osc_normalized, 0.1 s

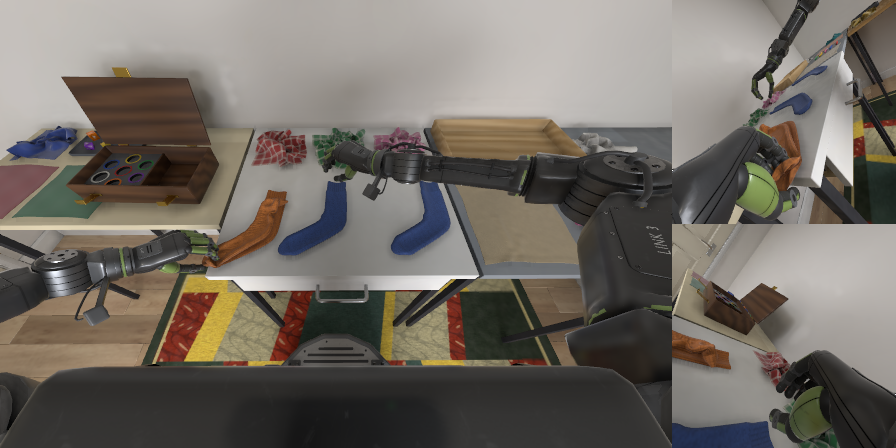R 567 10 862, 31 43 -85, 50 68 53, 21, tips 15 29 124, 21 65 125, 4 65 125, -12 65 122, -27 67 109. L 334 317 788, 23 -34 -91, -50 76 -41, 28, tips 15 -26 124, 21 -68 125, 4 -69 125, -12 -68 122, -28 -69 109. Base. Head 0 55. Camera 93 1 1292, 57 0 -82, 0 -100 0

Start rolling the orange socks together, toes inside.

[0.000, 0.000, 0.000, 0.000, 0.000, 0.000, 0.55, 0.000, 0.000, 0.000, 0.000, 0.000, 0.000, 0.000, 0.000, 0.000, 0.000, 0.000, 0.000, 0.000, 0.000, 0.000, 0.003, -0.008, 0.006, 0.015, 0.004, 0.007, 0.55, 0.000, 0.000, 0.000, 0.000, 0.000, 0.000, 0.000, -0.006, 0.000, 0.000, 0.006, 0.000, -0.001, 0.010, 0.000, 0.000, 0.000, 0.000, 0.000, 0.000]
